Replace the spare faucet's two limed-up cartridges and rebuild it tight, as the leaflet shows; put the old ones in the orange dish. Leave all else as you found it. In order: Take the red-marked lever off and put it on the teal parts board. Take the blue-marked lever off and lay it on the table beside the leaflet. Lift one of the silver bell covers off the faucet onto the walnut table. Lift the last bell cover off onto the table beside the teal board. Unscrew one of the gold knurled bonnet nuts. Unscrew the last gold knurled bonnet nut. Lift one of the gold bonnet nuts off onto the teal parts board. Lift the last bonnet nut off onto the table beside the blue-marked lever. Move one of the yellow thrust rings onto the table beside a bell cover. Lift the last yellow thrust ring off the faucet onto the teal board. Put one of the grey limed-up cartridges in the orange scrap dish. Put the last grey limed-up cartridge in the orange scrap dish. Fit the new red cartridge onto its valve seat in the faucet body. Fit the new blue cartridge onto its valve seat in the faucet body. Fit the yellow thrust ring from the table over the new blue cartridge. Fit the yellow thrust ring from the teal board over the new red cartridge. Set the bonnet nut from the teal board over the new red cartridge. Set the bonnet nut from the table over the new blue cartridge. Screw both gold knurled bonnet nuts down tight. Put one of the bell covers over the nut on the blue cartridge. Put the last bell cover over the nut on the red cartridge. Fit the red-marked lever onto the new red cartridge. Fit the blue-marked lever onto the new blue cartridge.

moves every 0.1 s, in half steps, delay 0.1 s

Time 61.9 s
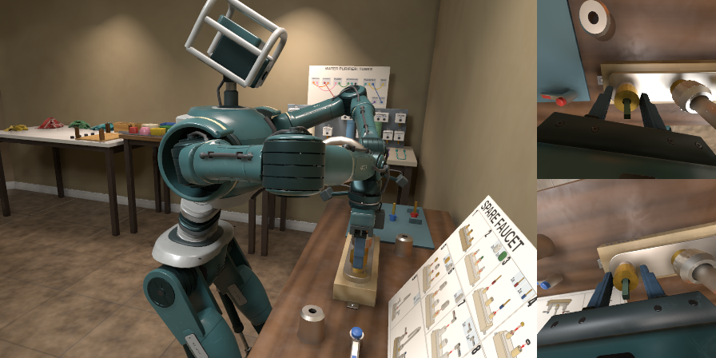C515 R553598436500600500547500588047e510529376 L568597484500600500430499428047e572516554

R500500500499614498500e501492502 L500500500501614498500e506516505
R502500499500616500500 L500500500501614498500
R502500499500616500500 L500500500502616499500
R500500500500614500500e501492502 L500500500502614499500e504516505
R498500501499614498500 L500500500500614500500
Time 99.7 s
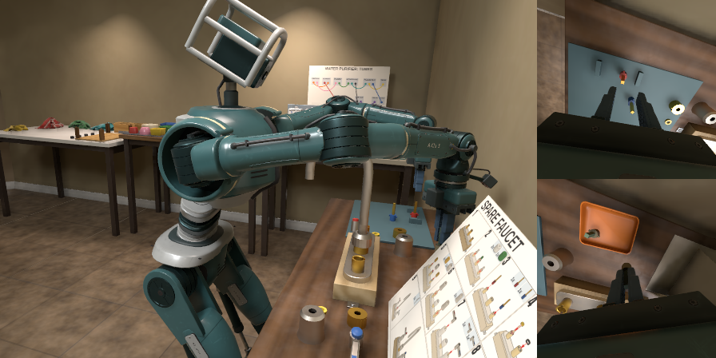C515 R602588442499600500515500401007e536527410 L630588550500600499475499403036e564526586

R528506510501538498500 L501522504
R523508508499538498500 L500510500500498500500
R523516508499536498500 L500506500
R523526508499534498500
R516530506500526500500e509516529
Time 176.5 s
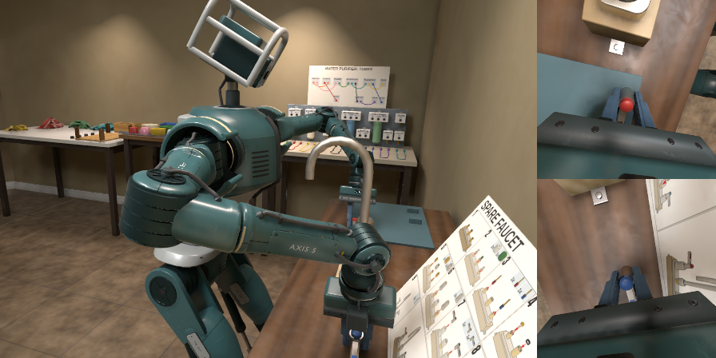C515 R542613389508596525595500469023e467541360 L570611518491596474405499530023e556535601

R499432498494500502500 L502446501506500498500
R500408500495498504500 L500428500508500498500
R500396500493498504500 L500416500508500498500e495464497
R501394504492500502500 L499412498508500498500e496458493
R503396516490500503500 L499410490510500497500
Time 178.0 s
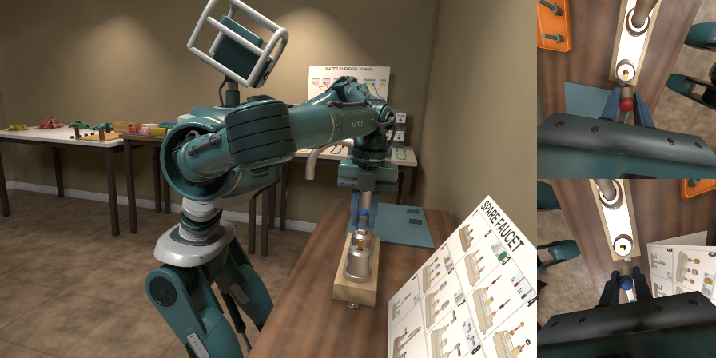C515 R552573430501600502595500470023e499519372 L568573488498600497405499531023e567507566

R506520527496500501500 L499516484504500499500
R502516508 L501512496502500499500
R501510502 L499506498
L500502500
L500502500
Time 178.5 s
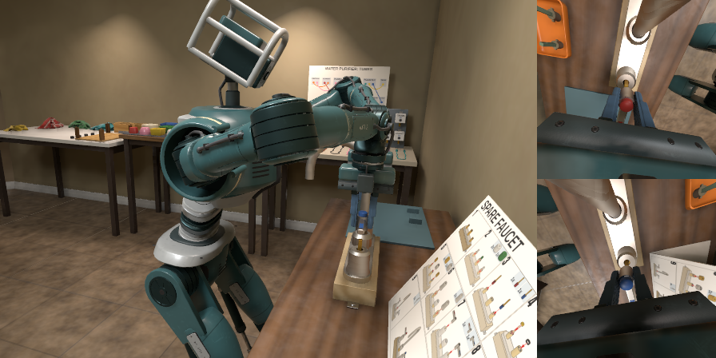C515 R553577436501600500595500470023e507518377 L568576484500600500405500531023e569508558

hold
hold
hold
R499512498501500502500 L499512498
R501526498e501506498 L501524498501498502500
R501530498501502502500e501506498 L501530498
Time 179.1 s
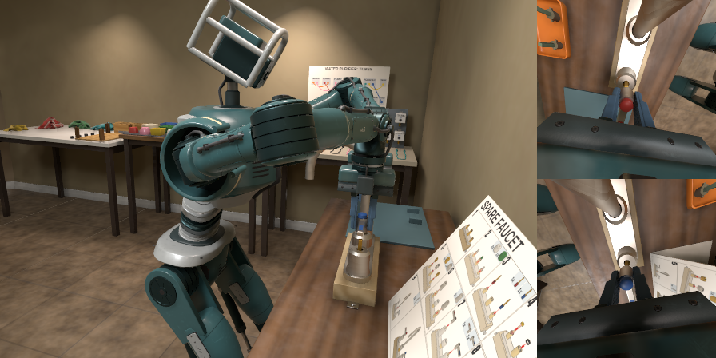C515 R553580435499600501595501470023e507519377 L568579484499600500405499531023e569509558

R499524498 L499526498
R499528498500500500500 L498528501
R500532500 L500532500
R500530500 L500530500
R500522500 L500522500e502504493
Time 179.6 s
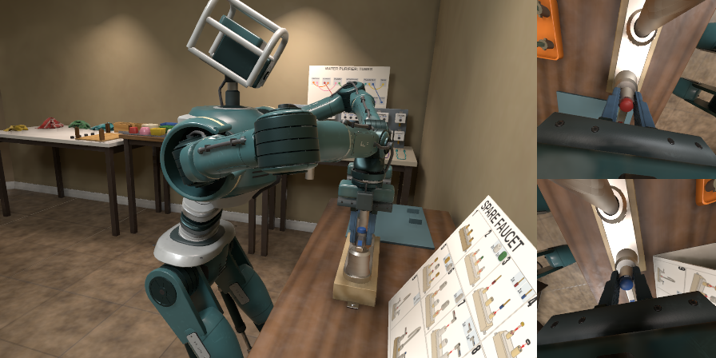C515 R553588435499600501595501469023e508522376 L568587484499600500405499530023e571513556

R500512500 L500510500
hold
hold
R500506500500500500515 L500508500502500501515
hold
hold
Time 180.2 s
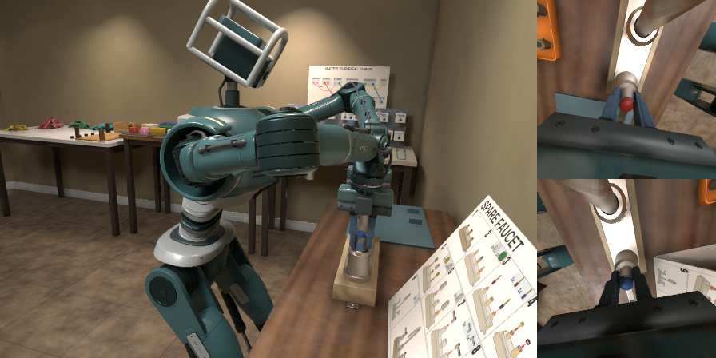C515 R553589435500600501595500469029e508523376 L568588484499600501405498530030e571512555

L500498500
R500490500 L500488500
R500474500 L500474500
R496452495500500500540 L500452506500500500540
R486428488500500500540 L497426518500500500540
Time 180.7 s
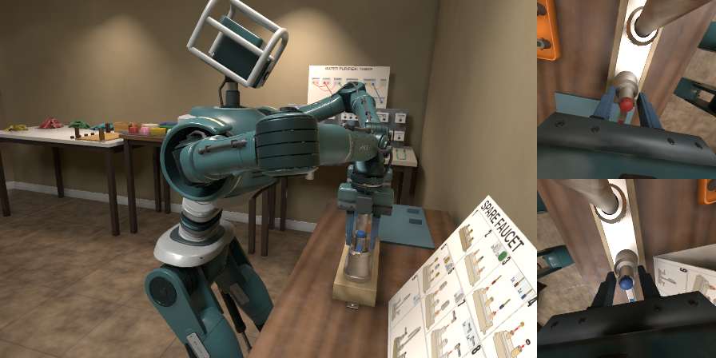C515 R553586435500600501595501469039e507521376 L568585484499600501405498531038e570510557

R470418476500500500537e454468485 L491418540500500500540e474466552
R450426458501500502500e433476472 L484428567500500500500e468472576
R438438445e419492466 L481438585e467486591
R434446445e416502464 L481444589e461496593
R442456452e427506474 L483454576e465500577
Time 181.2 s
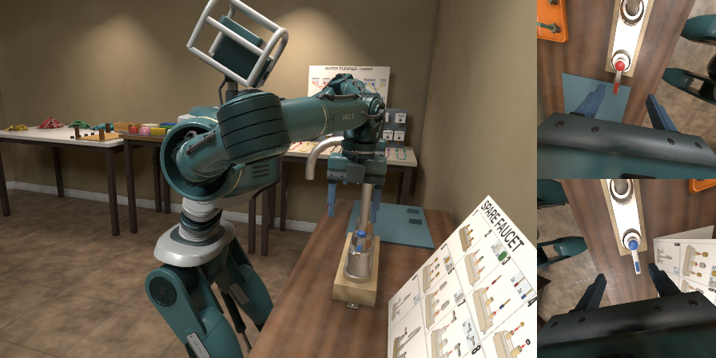C515 R544568426500600501595501469079e494517370 L565568497499600500405499530076e564505571

R459468466 L489468553e474502552
R479482479 L495482531
R493494490
hold
R500500500500500500500
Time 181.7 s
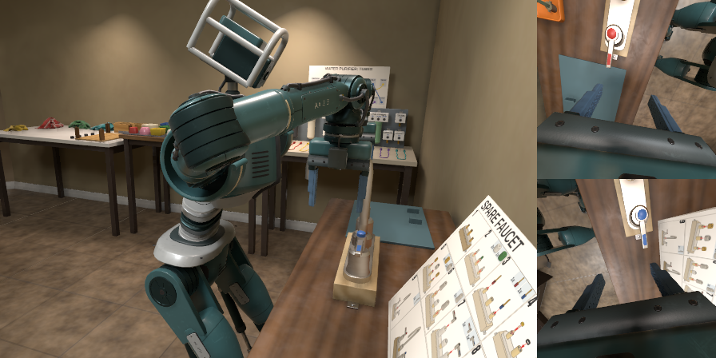C515 R535561418499600501595501469080e482518366 L562560509499600500405499531080e558506584

hold
hold
hold
hold
hold
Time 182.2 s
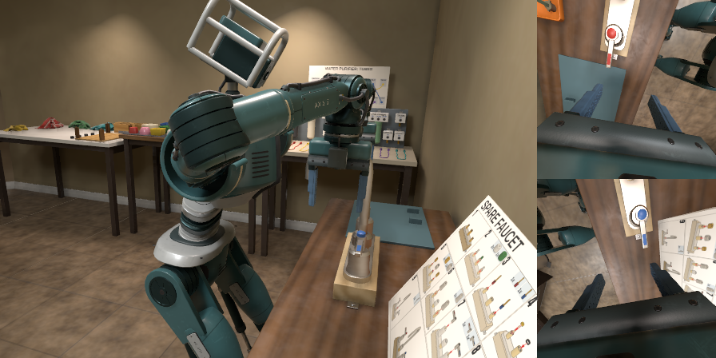C515 R535561418499600501595501469080e482518366 L562560509499600501405499531080e558506584

hold
hold
hold
hold
hold
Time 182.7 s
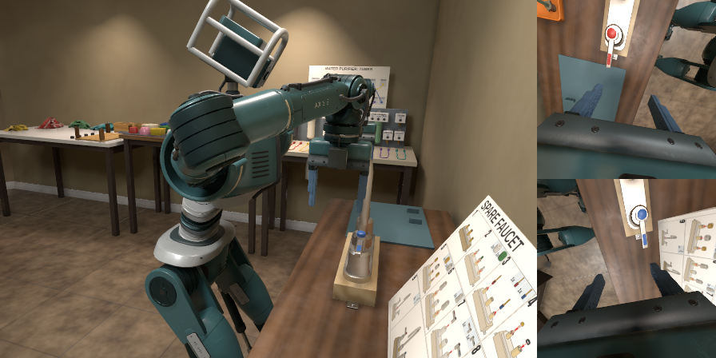C515 R535561418499600501595501469080e482518366 L562560509499600501405499531080e558506584

done
